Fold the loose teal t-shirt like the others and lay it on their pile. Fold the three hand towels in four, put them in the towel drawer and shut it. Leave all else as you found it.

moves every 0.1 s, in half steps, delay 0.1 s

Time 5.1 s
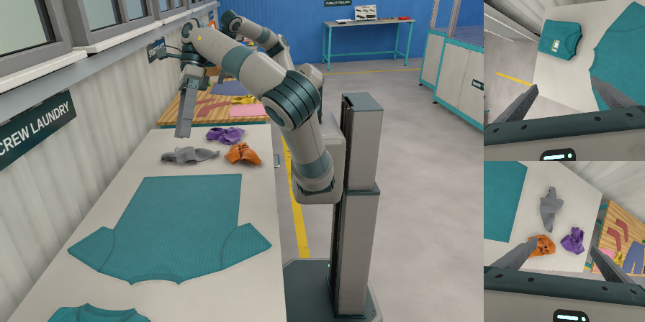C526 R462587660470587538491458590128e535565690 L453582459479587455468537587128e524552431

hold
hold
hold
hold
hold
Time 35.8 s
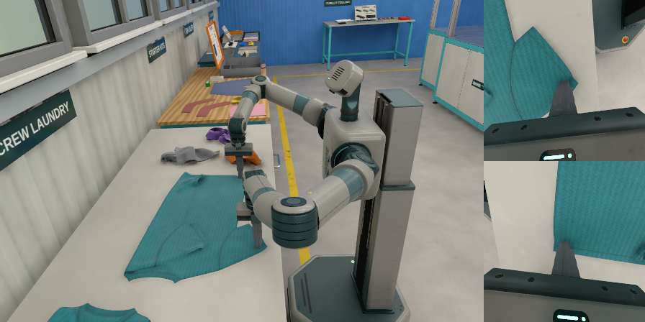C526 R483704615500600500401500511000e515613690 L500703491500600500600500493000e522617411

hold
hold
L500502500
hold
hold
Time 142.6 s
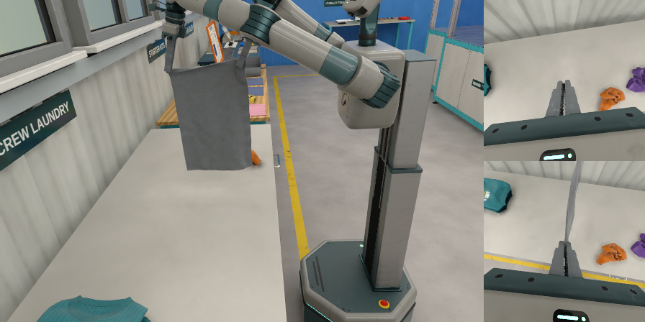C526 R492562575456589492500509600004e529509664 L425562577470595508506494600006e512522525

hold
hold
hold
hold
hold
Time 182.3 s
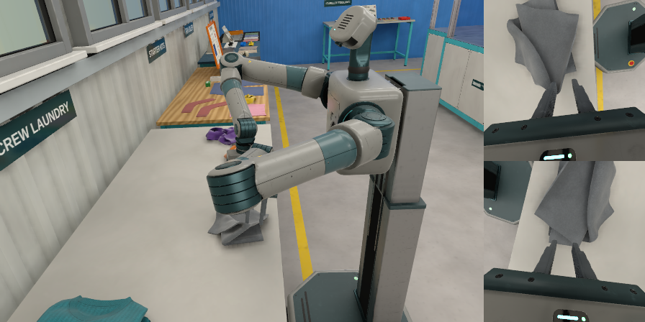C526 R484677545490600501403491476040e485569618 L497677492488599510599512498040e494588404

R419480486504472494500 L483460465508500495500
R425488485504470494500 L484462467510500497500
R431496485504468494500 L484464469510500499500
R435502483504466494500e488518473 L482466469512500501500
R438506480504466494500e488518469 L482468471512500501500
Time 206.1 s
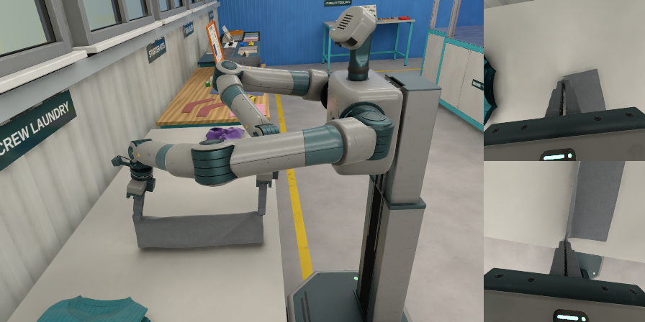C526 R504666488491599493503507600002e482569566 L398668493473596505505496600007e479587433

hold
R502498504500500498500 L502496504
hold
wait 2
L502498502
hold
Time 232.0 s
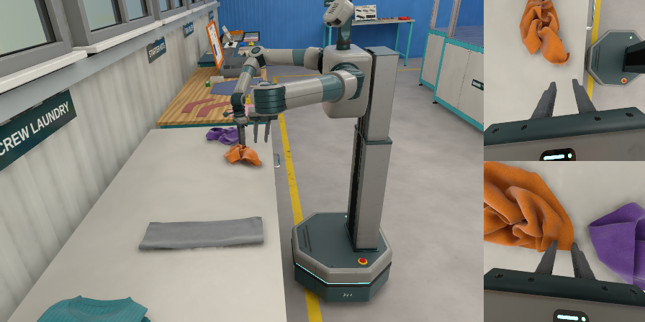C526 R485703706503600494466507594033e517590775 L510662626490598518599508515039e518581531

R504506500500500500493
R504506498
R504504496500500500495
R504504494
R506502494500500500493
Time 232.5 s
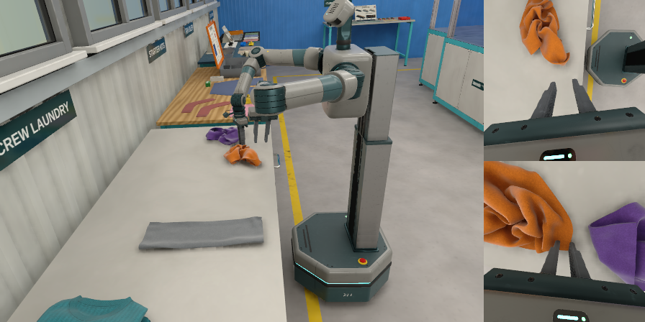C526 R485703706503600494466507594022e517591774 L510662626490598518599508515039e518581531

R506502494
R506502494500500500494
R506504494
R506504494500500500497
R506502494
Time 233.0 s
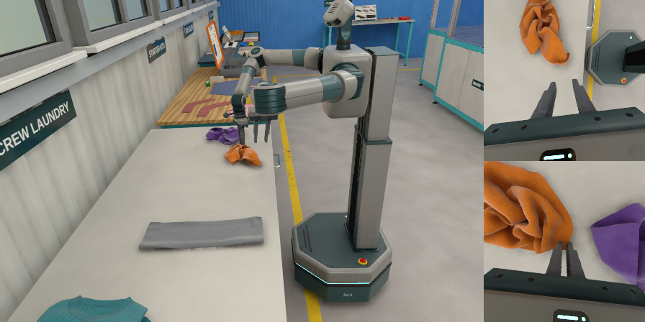C526 R485703705502600494466506594005e516591773 L510662626490598518599508515039e518581531

R506504494
R505504492
R505504492498500500495
R506502494
hold
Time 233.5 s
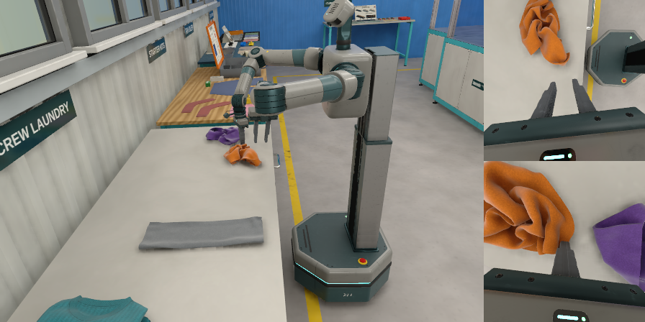C526 R486703704502600494466507594000e516591773 L510662626490598518599508515039e518581531

R504504500
R504504500
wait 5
R506504506
R509504513
R512504523
R512502531
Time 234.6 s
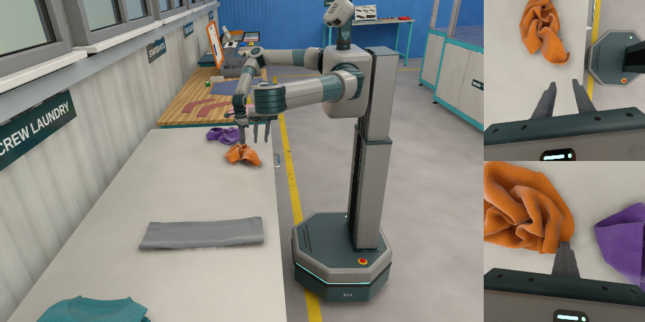C526 R486703705502600493466507594000e517591774 L510662626490598518599507515039e518581531

R515502535
R515504535
R514504533
R514504533
R512504533
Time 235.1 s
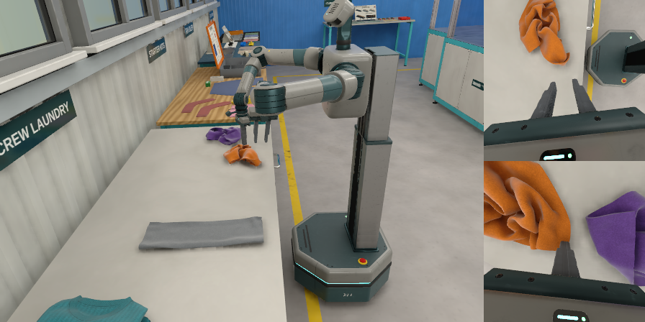C526 R489703711502600493466507594000e520591780 L510662626490598518599508515039e518581531

R512502533
R512502529
hold
hold
hold
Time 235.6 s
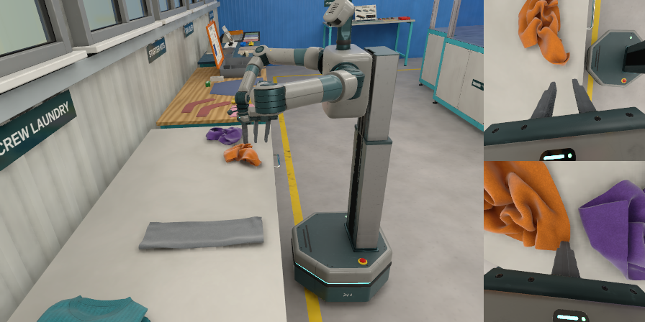C526 R490703715502600493466507594000e523591784 L510662626490598518599508515039e518581531

hold
R502492502
R502484502
R502472502
R502466500502502500518
R502464498502510500500
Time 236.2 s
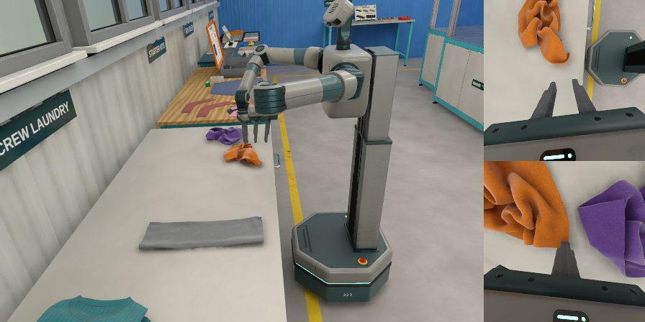C526 R490700716502600493466507594006e524589784 L509662626490598518599507515039e518581531

R502468496504518500530 L502498500
R499474492504524502500
R497480488506526502510
R497486488504524502500
R499492488504520500500
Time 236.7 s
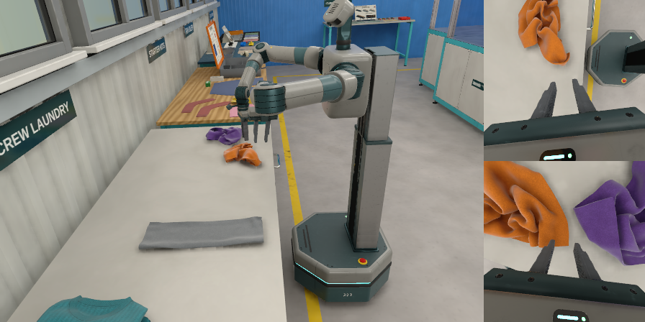C526 R490695714501600496480504598046e523586783 L509662626490598518599507515039e518581531

R499496492502514500500
hold
R502498500
hold
hold
R502500498500494500500
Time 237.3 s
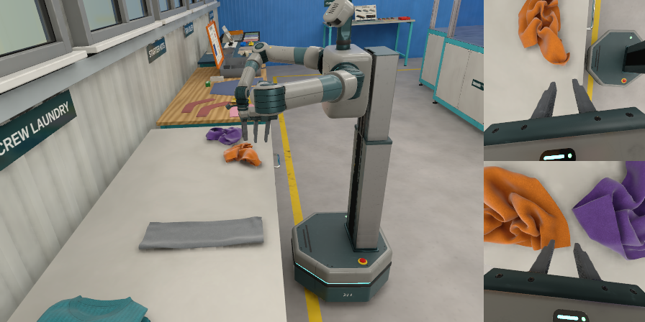C526 R490695713501600497487503599046e522586782 L509662626490598518599508515039e518581531

R504502496500486500500e493498490
R504506496500476502500
R504512496500470502500
R504522496500472502500
R504528498500476500500
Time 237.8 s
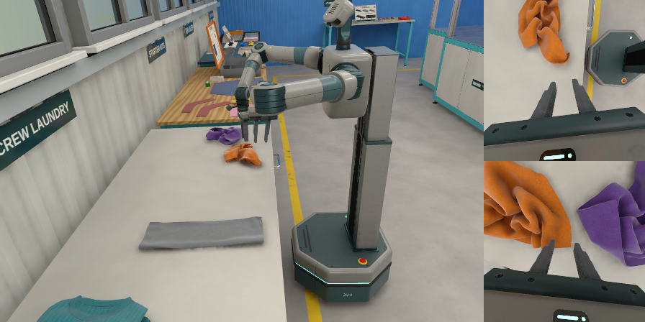C526 R490697712501600497472503596046e521587781 L509662626490598518599508515039e518581531

R502532500
R502530500
R502522500
hold
hold
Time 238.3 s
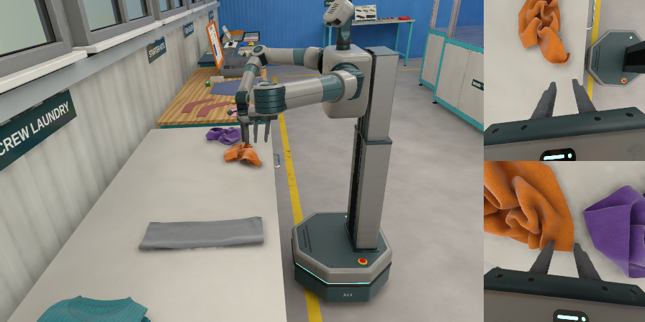C526 R490702712501600497466503594046e520590780 L509662626490598518599508515039e518581531

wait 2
R502500500
R502502500
R502504500
R502506500
R502508500
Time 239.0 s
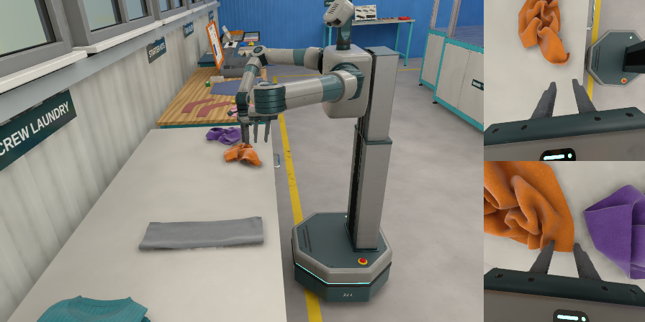C526 R490703712501600497466503594046e520591780 L510662626490598518599508515039e518581531

hold
R502504500502500502492
hold
R502504500502500500495
R502504500
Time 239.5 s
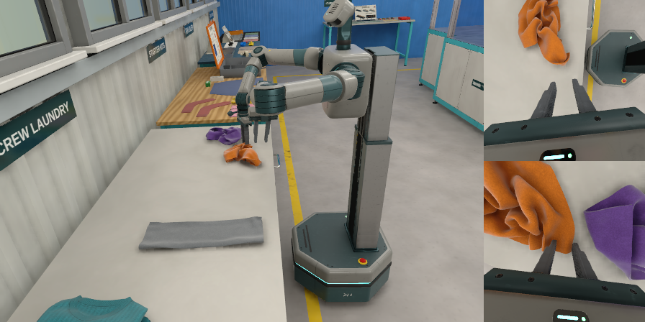C526 R490703712501600497466503594034e520591779 L510662626490598518599508515039e518581531

R504504498500500500493
hold
R504504498502500502495
R504504498
R504504498502500500493
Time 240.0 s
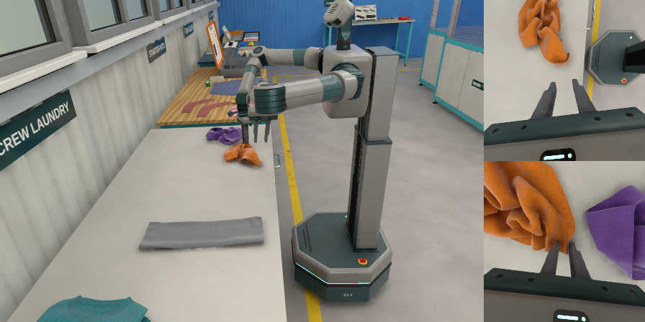C526 R490703711500600497466503594022e520591779 L510662626490598518599508515039e518581531

hold
R504506498500500500495
R504504498
R504504498500500500495
R504504496
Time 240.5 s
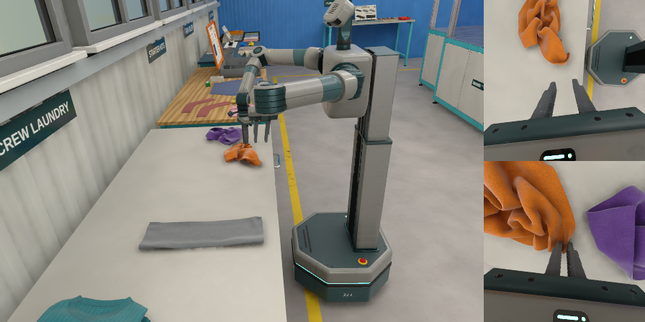C526 R490703711501600497466503594007e520591779 L510662626490598518599508515039e518581531

R506504496
R506504496
R506504496
hold
hold
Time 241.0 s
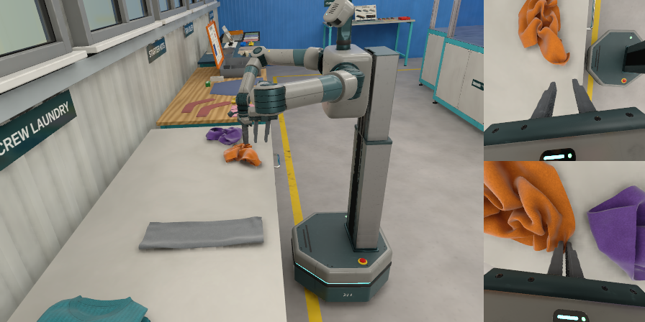C526 R490703710501600497466503594007e519591778 L510662626490598518599508515039e518581531

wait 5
R504506500
hold
hold
R503484492 L497492488504500500500
R503462486500502502500 L492484475510500501500
R500442478 L487478463514500501500
R498428476498502504500 L489476457514500501500
R498424474498502504500e497456492 L487476459514500501500
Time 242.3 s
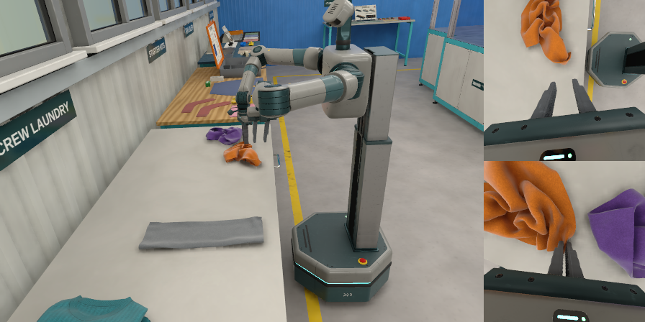C526 R490698708500600497467503594006e519587778 L508660622490597523599507515039e525582522

R496424474498502504500 L485476463514500503500
R496424474498504504500 L484474467516500503500
R496422472 L484474467516500503500
R496420470498506502500 L484474471516500501500
R496418468498506502500 L484476473516500501500
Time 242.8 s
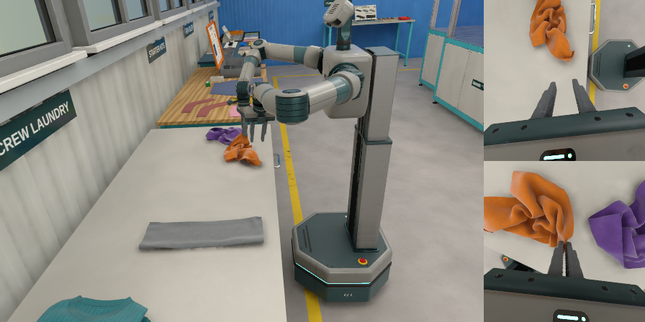C526 R489682703497600496469503595006e519578777 L504655615489594533599506516039e538584511

R496416466498508502500e497450484 L480476475516500501500
R493414464498508502500e497446480 L478476476516502501500
R493410462498508504500 L478474478516502501500
R491408459498508504500 L478474478516502501500
R491406457498508504500 L476474480516500501500
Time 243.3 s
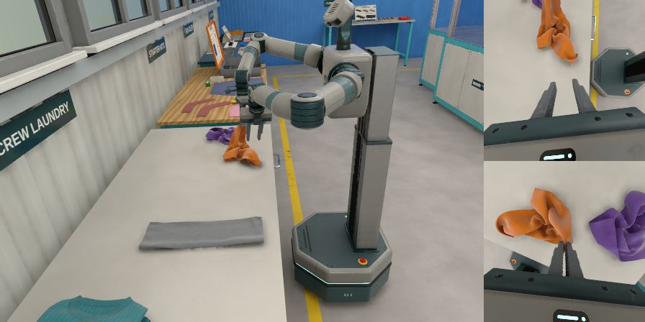C526 R487665695494600495474503596006e519568773 L500650610489590543599505515039e547585505

R491404457498510502500 L476474480516500501500
R491404457498510502500e497444466 L475474482516500501500
R491402457498510502500 L477474484516502501500
R491402457498510504500 L477474488518500501500
R491400457498510504500 L477476490518500501500
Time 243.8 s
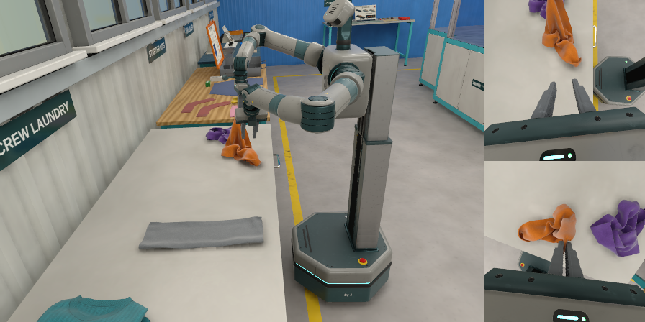C526 R485646686492600494480504598006e519556767 L495645606489584553599503515039e554587501

R491402459498510504500 L480478495518500501500
R491400459498510504500e505446464 L482478497516500501500
R491404463498510504500e507446463 L482478499516500503500
R493404462498510504500e509446463 L482478501516500503500
R493406464498510504500e509450465 L484480501514500503500
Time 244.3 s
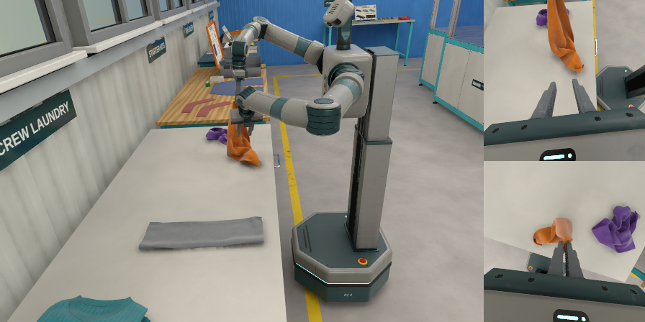C526 R482627678489599494487504599006e520545760 L490641604489577563599502516039e557588500

R494406466498510506500 L486482503514500501500
R496410468498508506500 L486482503514500501500
R496412470498508506500 L488484503514500501500
R496416470498508504500 L488484503514500501500
R494418472498508504500 L490486503512500501500
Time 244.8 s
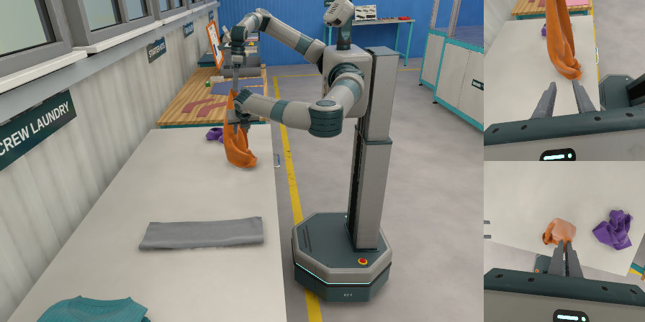C526 R481609671485599494493505600006e522536753 L487638604488570570599501515039e558590499

R494420474498508504500e511462465 L490486503512500501500
R496422474498508506500e514460467 L490486503512500501500
R498424476498508504500e514462467 L492488503512500501500
R498426476498508504500 L494488502512500501500
R496428478498508504500 L494488502510500501500
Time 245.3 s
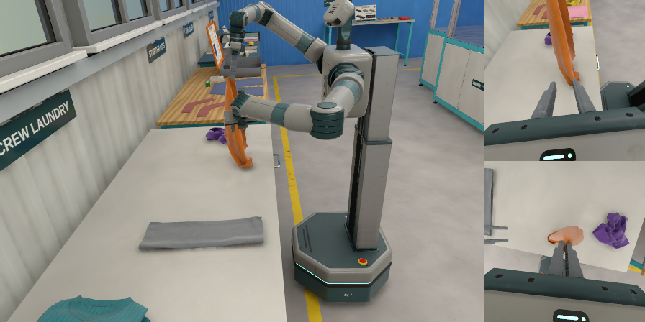C526 R480593665482598494499506600006e525528747 L485636604488564576599500515039e559591499

R497432480498508506500 L494488502510500501500
R499452486 L496492502
hold
R502488500
R502494502500500500500
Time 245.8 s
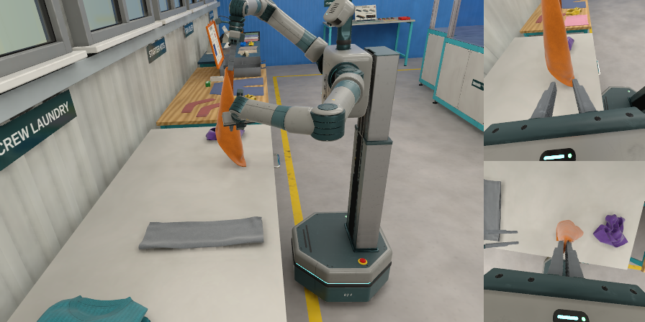C526 R479583661479598494502506600006e527524743 L484634604488559580599499515039e559592499

hold
hold
hold
hold
hold
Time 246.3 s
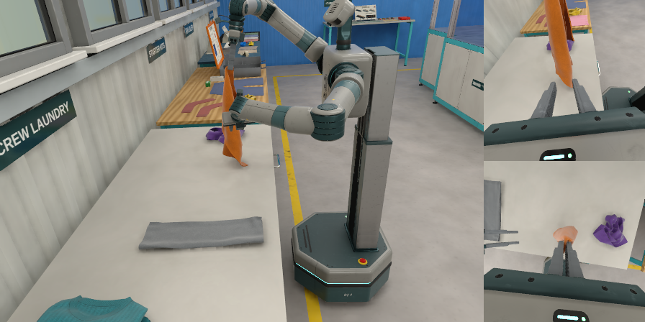C526 R479583661479598495502506600006e527524743 L483634604488559580599499515039e559592499

hold
hold
hold
hold
hold
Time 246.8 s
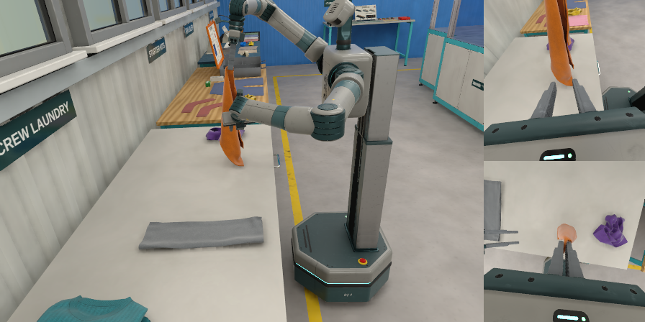C526 R479583661479598495502506600006e527524743 L483634604488559580599499515039e559592499

hold
hold
hold
hold
hold
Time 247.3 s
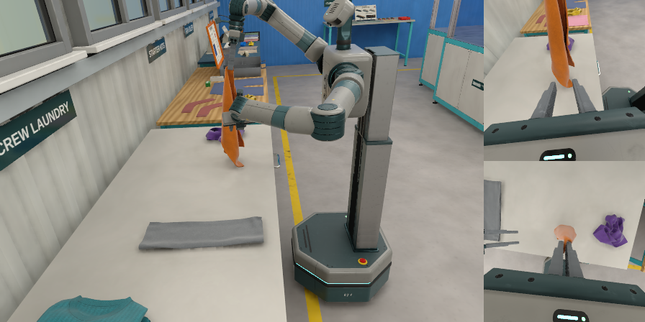C526 R479583661479598495502506600006e527524743 L483634604488559580599499515039e559592499

hold
hold
hold
hold
hold
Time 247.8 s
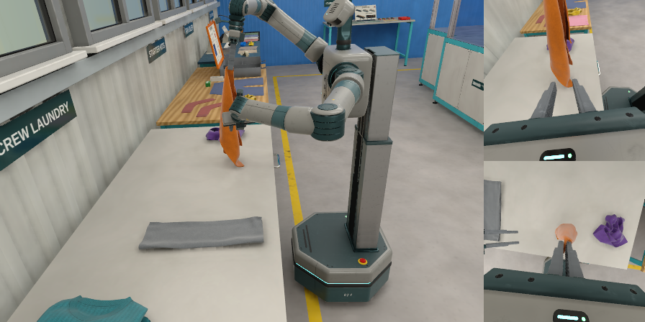C526 R479583661479598495502506600006e527524743 L483634604488559580599499515039e559592499

hold
hold
hold
hold
hold
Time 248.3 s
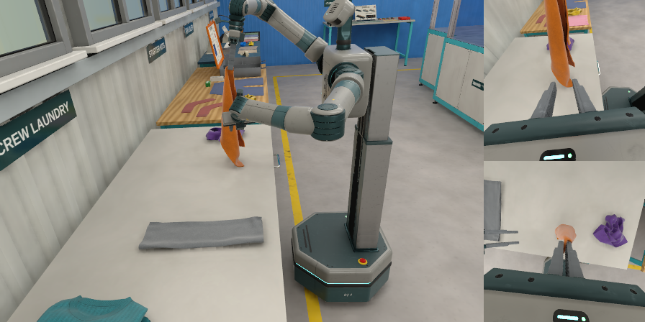C526 R479583661479598495502506600006e527524743 L483634604488559580599499515039e559592499

hold
hold
hold
hold
hold
